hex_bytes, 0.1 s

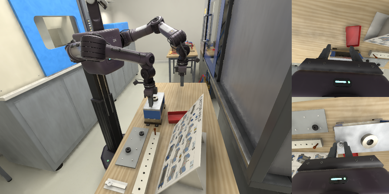R -15 465 740, 0 100 0, 24 0 97, 22. L 204 386 847, 0 100 0, -24 0 -97, 62. Base. Camera 624, -5 49 87, 99 10 0

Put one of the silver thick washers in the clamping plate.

7FF80181C800800800FFF800800800800800800705800800800
